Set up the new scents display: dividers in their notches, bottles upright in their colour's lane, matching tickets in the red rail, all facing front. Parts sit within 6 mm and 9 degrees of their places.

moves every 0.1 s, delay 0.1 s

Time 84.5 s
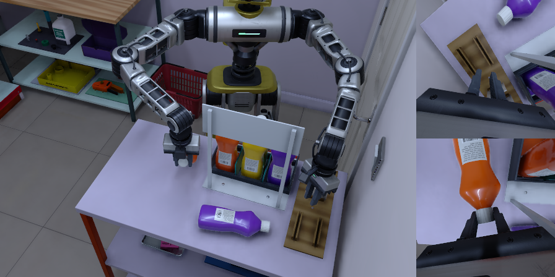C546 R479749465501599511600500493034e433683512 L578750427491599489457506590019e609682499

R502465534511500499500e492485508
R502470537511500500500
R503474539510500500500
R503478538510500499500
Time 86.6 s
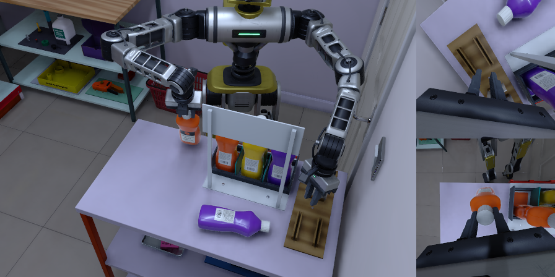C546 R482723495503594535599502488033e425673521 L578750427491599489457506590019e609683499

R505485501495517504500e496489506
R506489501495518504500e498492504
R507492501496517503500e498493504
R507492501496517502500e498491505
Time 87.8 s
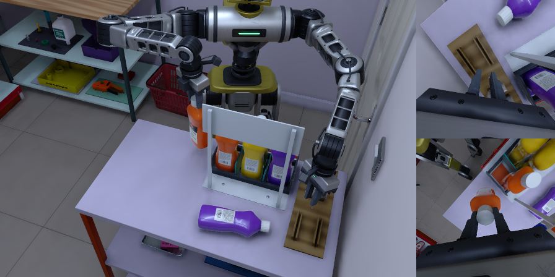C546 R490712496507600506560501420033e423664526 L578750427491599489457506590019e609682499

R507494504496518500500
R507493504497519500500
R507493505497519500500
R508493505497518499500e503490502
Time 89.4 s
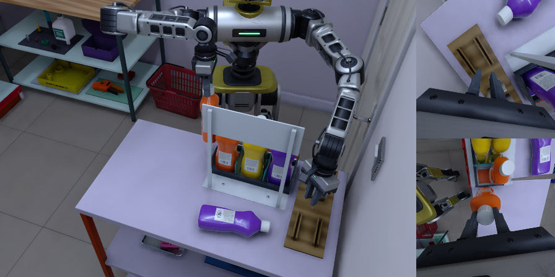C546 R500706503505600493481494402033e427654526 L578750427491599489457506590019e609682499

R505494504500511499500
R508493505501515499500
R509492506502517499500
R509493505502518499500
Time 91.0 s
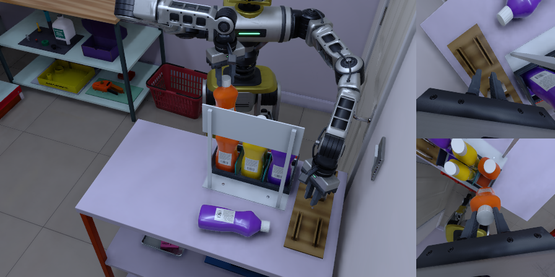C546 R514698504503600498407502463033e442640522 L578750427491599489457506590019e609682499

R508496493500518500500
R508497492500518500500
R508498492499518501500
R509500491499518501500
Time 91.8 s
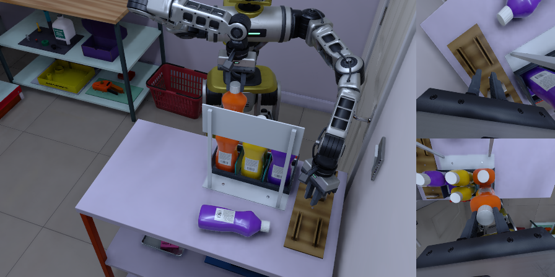C546 R521700497500600497401500517033e453635520 L578750427491599489457506590019e609682499

R501511500
R500504500
hold
hold
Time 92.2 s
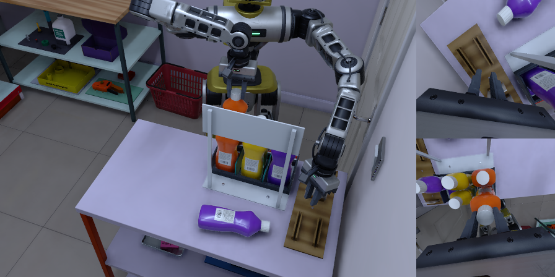C546 R522705496499600497403500522033e454636518 L578750427491599489457506590019e609682499

hold
R501504501
R500512501501500500500e502502497
R499521499e503506494
R499527497501499500500e503509491
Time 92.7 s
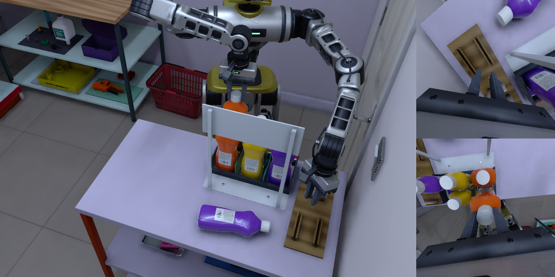C546 R522708496500600498403500522033e455637517 L578750427491599489457506590019e609682499

R499527497e503510491
R499524498e503509492
R499518499e503507494
R499513500e503505496
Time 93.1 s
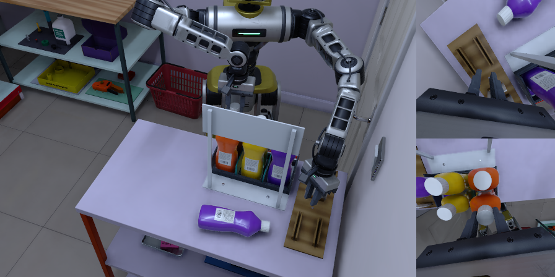C546 R521722495500600499402500522033e456642513 L578750427491599489457506590019e609682499

R500508501
R500504501
R500500500
R500499500
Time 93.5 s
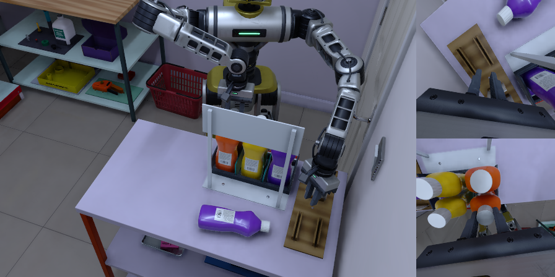C546 R521726495500600499402500522033e457643512 L578750427491599489457506590019e609682499

hold
hold
R500501500500500500517
hold
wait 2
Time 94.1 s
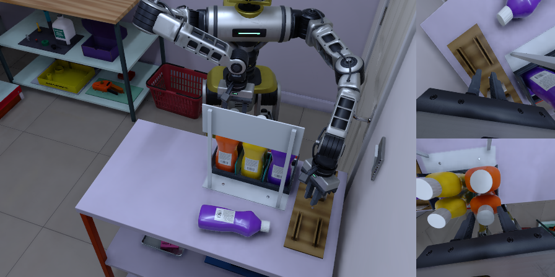C546 R521726495500600499402500522050e457643512 L578750427491599489457506590019e609682499

hold
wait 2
R500493500 L501492501500501500520
R500483500 L503482501
R497471501 L505468502500502500500
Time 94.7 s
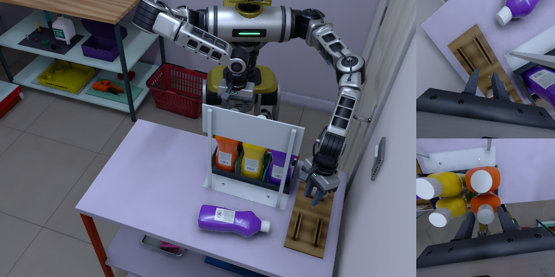C546 R521722495500600499402500522050e456642513 L579747427491599489458506591039e610680499

R491465503 L506457504
R478472506 L508450504500502500500
R467486509 L508449505500503500500
R471496508 L508449505501503500500
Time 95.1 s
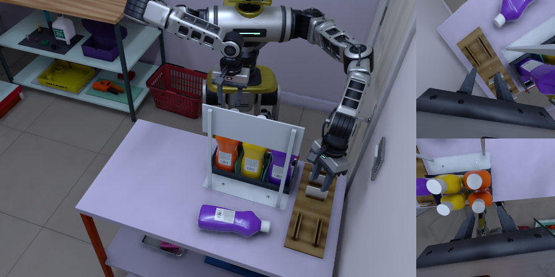C546 R515711497500600499402500522050e450639518 L582729428490599489461506592039e613673501

R482500505 L508448504501503500500
R492500502 L510448504500502500500
L509449505500502500500
L509449505500502500500
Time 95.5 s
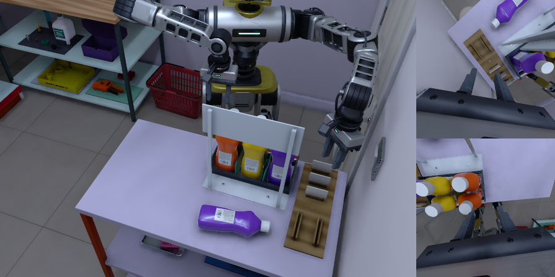C546 R508711499500600499402500522050e441640523 L586703431490599490465506593039e614660504

L508449505500502500500
L507452505500502500500
L506458505500502500500
L504470504
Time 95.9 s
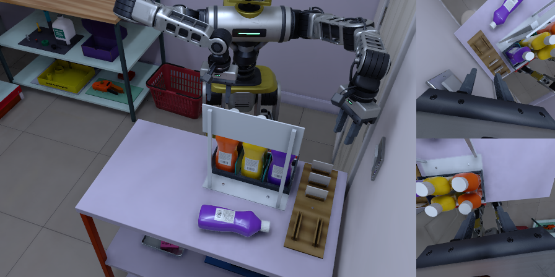C546 R508711499500600499402500522050e441640523 L589684433489599490467506594039e609654505

L503481502
L501492501
L500498500
hold
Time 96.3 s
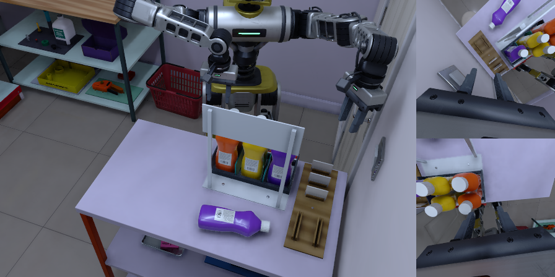C546 R508711499500600499402500522050e441640523 L590677434489599491468506595039e604650505

hold
B500500499
B500500491
B500500477
R499500500 L499500500500501500500 B500500461
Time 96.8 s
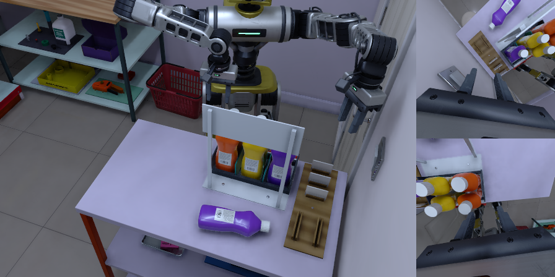C546 R506711499500600499403500523050e440640526 L588677433489599491470506595039e601650503

R498500500 L498500500 B500500448
R498500501500501500500 L498500500 B500500439
L498499500 B500500433
B500500431
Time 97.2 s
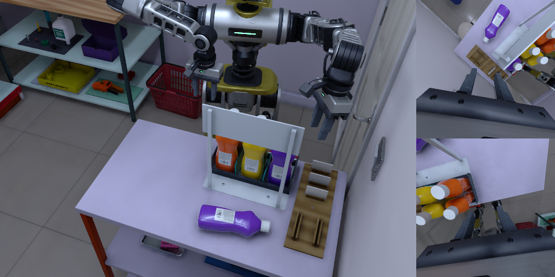C546 R492711505499600499408500540050e430640544 L561677426487599493487505599039e585650492

B500500434
B500500441
B500500452
L501500499 B500500466
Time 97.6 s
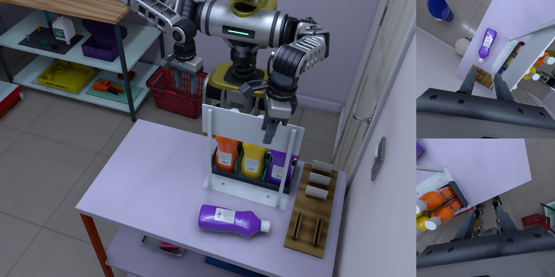C546 R478711515499600499418500557050e425640563 L530677424487599495506505600039e567650485

R501500499 L502500499 B500500482
hold
L502500499
L501500500
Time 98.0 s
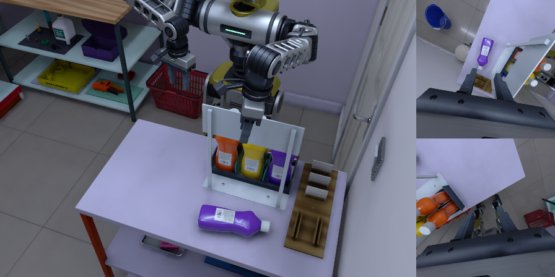C546 R475711518499600499421500561050e424640567 L523677424486599496511506599039e564650484

hold
hold
hold
hold
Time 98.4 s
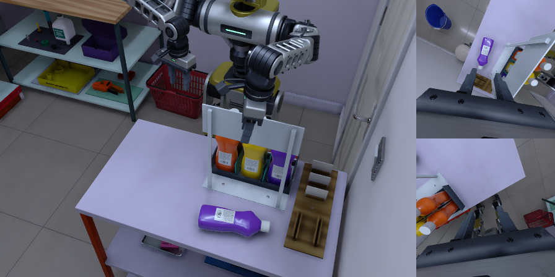C546 R475711518499600499420500561050e425640567 L523677424486599496511506599039e565650484

L503507499500500502518
L507515497500500504500
L513528495500501506500
L517538494500502508500
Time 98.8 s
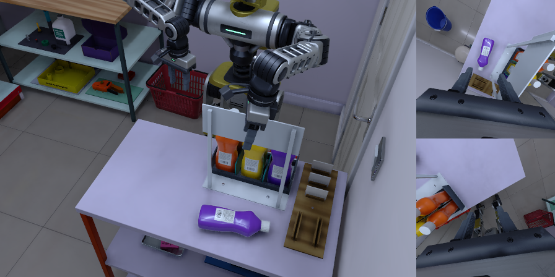C546 R475711518499600499420500561050e425640567 L526684423481598496511507599057e576653481

L519544493500503510500
L519545491501503510500
L519546490503504509500
L518546490504505509500
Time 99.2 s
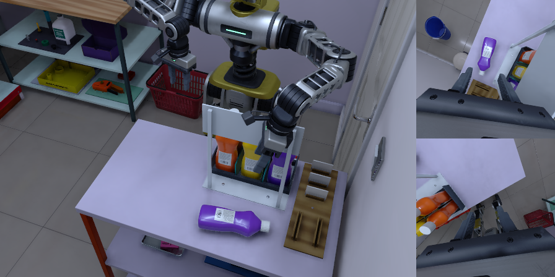C546 R475711518499600499420500561050e425640567 L534701420469595498514507599057e591662478

L518547491503504508500
L518547491503504507500
L518547493502503507500
L518548495500501507500
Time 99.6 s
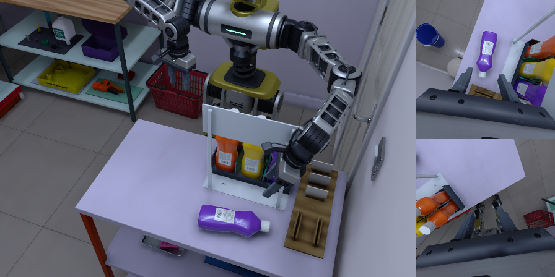C546 R475711518499600499420500561050e425640567 L542722416458590505520504598057e597675477

L517548498498500507500
L515548499497499506500
L511547499496498505500e515520507
L506545500497499504500e507518505
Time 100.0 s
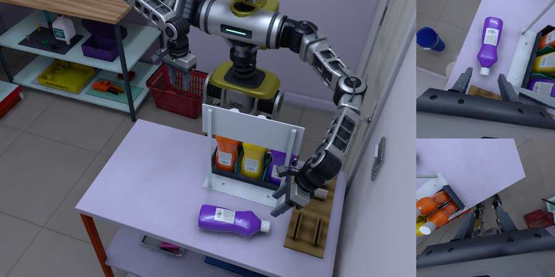C546 R475711518499600499420500561050e425640567 L549743415449586502519509598057e605686479

L500536501498499503500
L495525500
L495513500
L498505500
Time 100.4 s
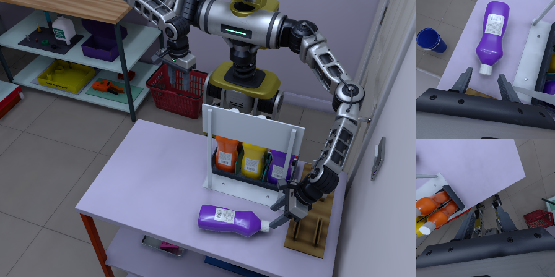C546 R475711518499600499420500561050e425640567 L548757415446584499517512598057e605694480

hold
hold
L498505500
L496511500
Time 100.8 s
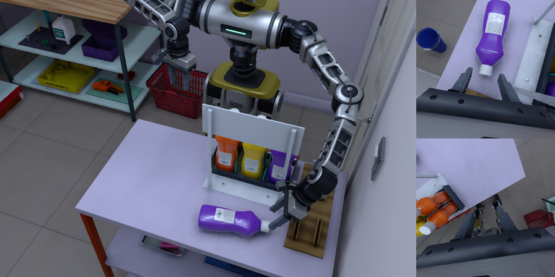C546 R475711518499600499420500561050e425640567 L548758415446584499517512598057e605694480

L493519501
L491524500500499500500
L491524500
L493519500
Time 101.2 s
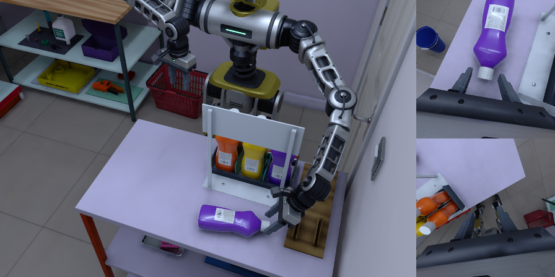C546 R475711518499600499420500561050e425640567 L545767415446584499517512598057e601698480

L495514500
L497510500
hold
hold
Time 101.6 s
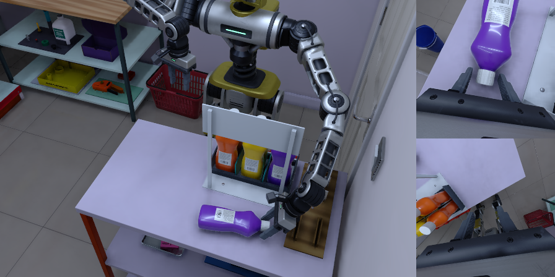C546 R475711518499600499420500561050e425640567 L543772415446584499516512598057e597702479

L500500500500500500475
hold
hold
hold
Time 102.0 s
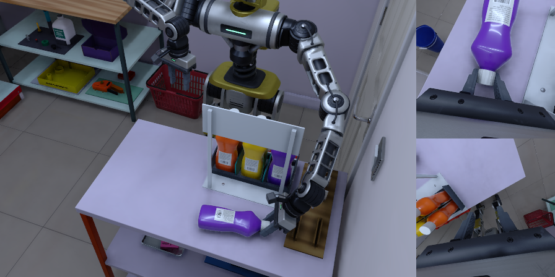C546 R475711518499600499420500561050e425640567 L543772415446584499516512598033e597702479

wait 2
L500493500500501499500
L500484500
L504473499499501498500
L510466499499502497500
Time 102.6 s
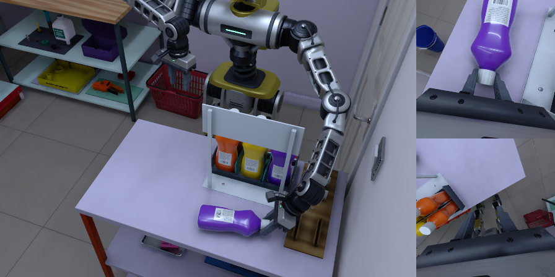C546 R475711517499600499420500561050e425640567 L543769415447585499517512598033e598700479

L517460497500502497500
L522457496501502496500
L525457496501502496500
L524458496501503496500
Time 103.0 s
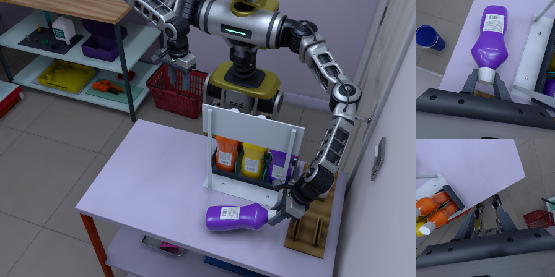C546 R475711517499600499420500561050e425640567 L550751414452588501522511597033e604689479

L518457497501503496500
L508456499501503495500
L491464502502502495500
L477474505502501496500
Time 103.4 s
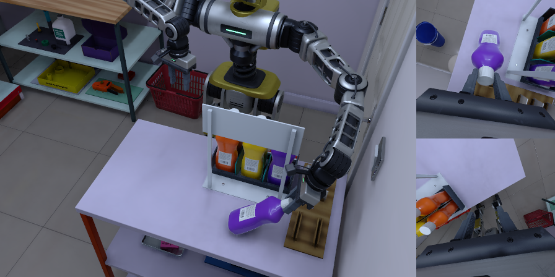C546 R475711517499600499420500561050e425640567 L557735413458591504526508596033e604682479

L476485505501501497500
L483491503501501498500e488492499
L492496502e493494499
hold
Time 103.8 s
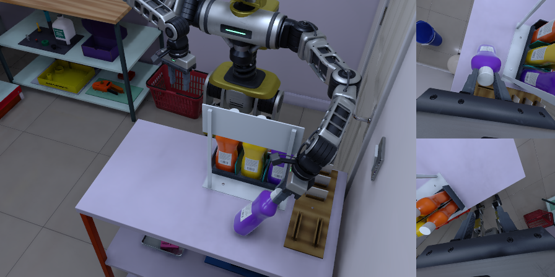C546 R475711518499600499420500561050e425640567 L548728415463593506528505596033e598678477

hold
L500499500500500501490
L500499500500500500490
L499499500500500500490
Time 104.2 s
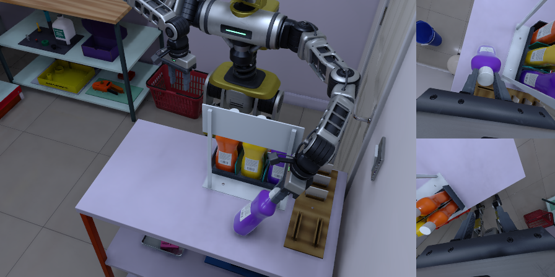C546 R475711517499600499420500561050e425640567 L548728415463593506528505596033e598677477

hold
hold
L500492500
L501483500500499500500
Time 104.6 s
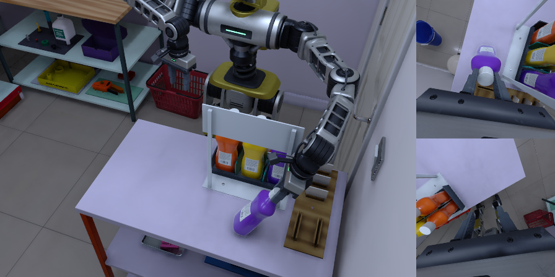C546 R475711518499600499420500561050e425640567 L547728415464593506528504596032e597677477

L504471500499497496500
L509466500499495492500
L512470499499493488500
L514476499499491487500
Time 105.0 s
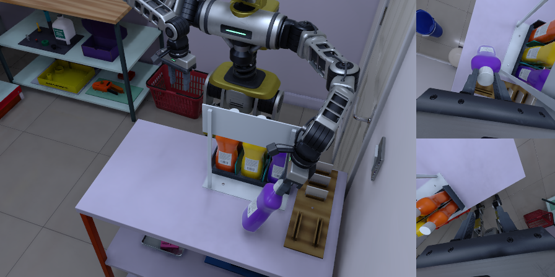C546 R475711518499600499420500561050e425640567 L550717414475597504523502597032e596672477

L515479499499491487500
L516481500499491487500
L518481500499490487500
L521480501499489488500
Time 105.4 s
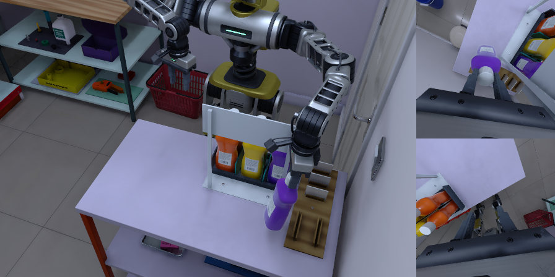C546 R475711517499600499420500561050e425640567 L557709414497600500509500600032e591665478

L525478502500488493500
L528478503500488497500
L524483502500490499500
L515489501500494499500
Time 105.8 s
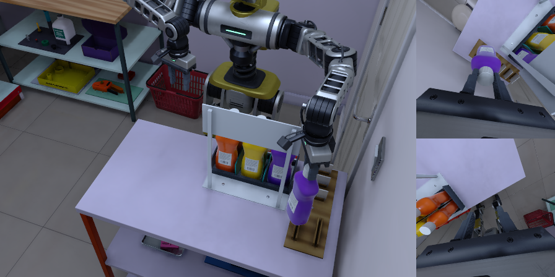C546 R475711517499600499420500561050e425640567 L570700415507600501490500599032e593660479

L506494501
L501496501500499500500
hold
hold
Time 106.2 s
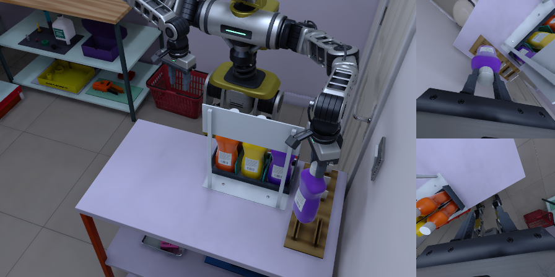C546 R475711517499600499420500561050e425640567 L571699415507600501487500599032e593660480

hold
L499498500500500499500
B496500502
L500497501 B485500506
B470500512
